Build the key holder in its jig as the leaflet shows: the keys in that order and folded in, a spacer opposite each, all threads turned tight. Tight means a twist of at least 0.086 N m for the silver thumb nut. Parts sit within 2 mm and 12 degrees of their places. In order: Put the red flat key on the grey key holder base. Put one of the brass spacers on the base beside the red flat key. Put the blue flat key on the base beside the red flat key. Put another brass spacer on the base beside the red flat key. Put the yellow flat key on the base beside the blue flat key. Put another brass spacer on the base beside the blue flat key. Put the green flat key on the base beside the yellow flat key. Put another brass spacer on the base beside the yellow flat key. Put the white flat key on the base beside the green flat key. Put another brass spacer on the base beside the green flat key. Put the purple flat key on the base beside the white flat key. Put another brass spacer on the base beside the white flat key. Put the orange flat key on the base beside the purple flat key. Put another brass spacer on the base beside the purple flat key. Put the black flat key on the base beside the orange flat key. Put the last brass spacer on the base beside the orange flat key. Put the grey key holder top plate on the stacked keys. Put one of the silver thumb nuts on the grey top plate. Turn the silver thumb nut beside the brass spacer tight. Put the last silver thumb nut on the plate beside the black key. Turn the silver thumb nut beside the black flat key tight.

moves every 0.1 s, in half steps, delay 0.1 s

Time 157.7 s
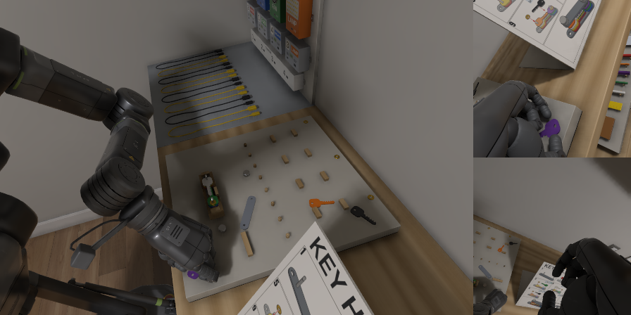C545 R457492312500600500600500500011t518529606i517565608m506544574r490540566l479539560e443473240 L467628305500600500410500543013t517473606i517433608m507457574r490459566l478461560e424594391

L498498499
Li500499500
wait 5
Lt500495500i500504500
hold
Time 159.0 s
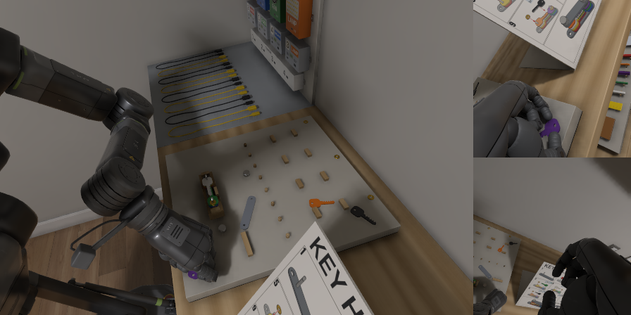C545 R457492312500600500600500500011t518529606i517565608m506544574r490540566l479539560e443473240 L467628305500600500410500543008t517470607i518437608m507457574r490459566l478461560e424594391

Lt501496497i501504497m500500497r500500497l501500497
L500502500t501494498i501506498l501499497
Lm500500497r500500497
L500502500i501507498m500500497r500500497l501499498
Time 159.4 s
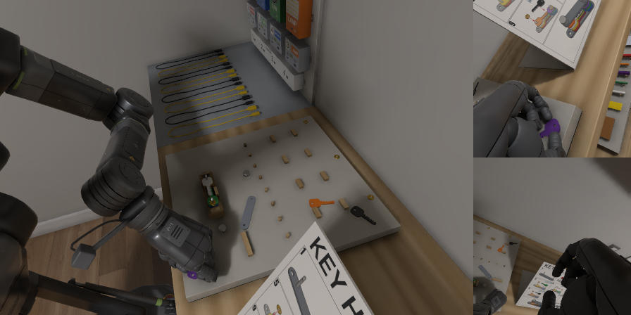C545 R457492312500600500600500500011t518529606i517565608m506544574r490540566l479539560e443473240 L467628305501600500410500543008t518470606i518437608m507457571r490459563l479460557e424594391

Lm500500497l500500498
Lm500500497r500500497l500500498
hold
Lt500494497m500500497r500499497l500499498
hold
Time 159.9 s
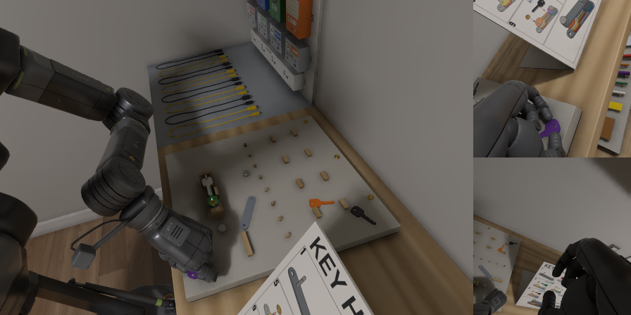C545 R457492312500600500600500500011t518529606i517565608m506544574r490540566l479539560e443473240 L467628305501600500410501543008t518470607i518437608m507457567r490459560l479460554e424594391

hold
L505480517500490500500m500499498r500499498l500499498
L510460539499478502500
L521434579500456500500
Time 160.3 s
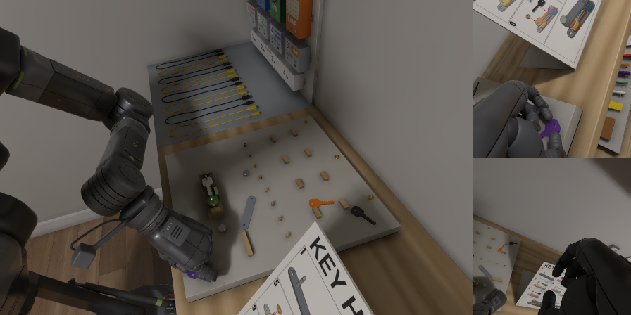C545 R457493312500600500600500500011t518529606i517565608m506544574r490540566l479539560e443473240 L467627306500600500409500541008t518470607i518437608m507456564r490458557l478459552e424594392

L527424611502438501500
L533440632502428501500e486478546
L531466629500428500500e480480546
L525488604500444500500
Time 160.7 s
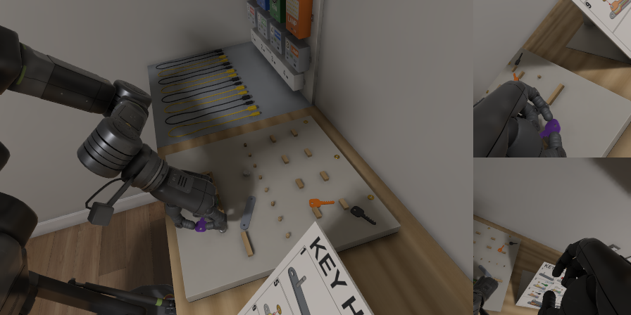C545 R457492312500600500600500500011t518529606i517565608m506544574r490540566l479539560e443472239 L473614329500600500400500500008t518470607i518437608m507456563r490458556l478458551e421590401

L517496567502462501500
L508498532502480501500
hold
L500500500
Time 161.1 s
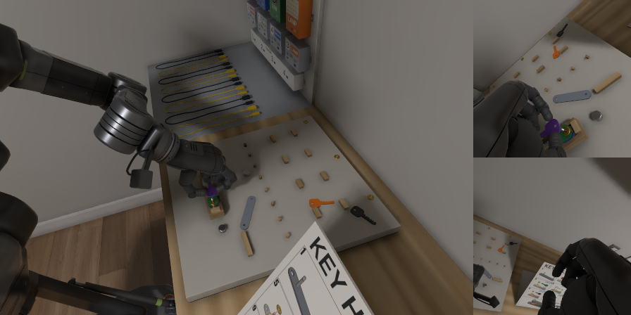C545 R457493313500600499600500500011t518529606i517565608m506544574r490540566l479539560e443473239 L476613341500600499403500478008t518470607i518437608m507456563r490458556l478458551e419589403

hold
hold
hold
hold
L496500494
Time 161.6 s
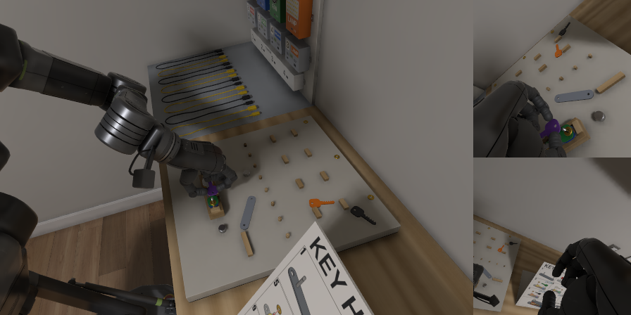C545 R457492313500600499600500500011t518529606i517565608m506544574r490540566l479539560e443472240 L476614341500600500403500477008t518470607i518437608m507456563r490458556l478458551e419589403

L493502489
L493504489500502500500
L496506492
L497508497
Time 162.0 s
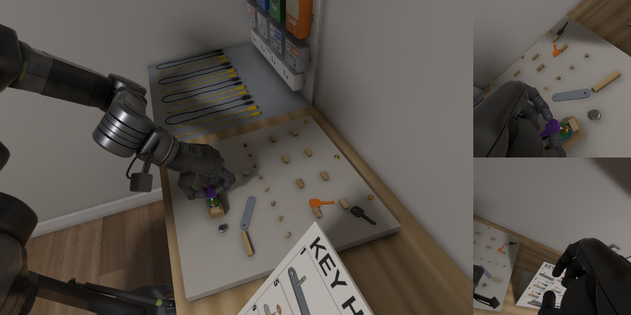C545 R457492312500600499600500500011t518529606i517565608m506544574r490540566l479539560e443472240 L475614340500600500403500478008t518470607i518437608m507456563r490458556l478458551e419590403

L499506497
L498504499t499495497i502507496m500499499r499499499
L501502498
L499502497503500499500
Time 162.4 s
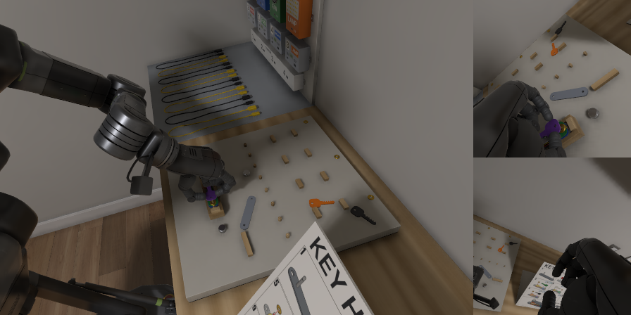C545 R457492313500600499600500500011t518529606i517565608m506544574r490540566l479539560e443472240 L475616340500600500403500478008t518470606i518437608m507455563r490457556l478458551e418590403

L499500496510500501500
L499500496518500504500
L501500496521500507500
L501502496521500507500
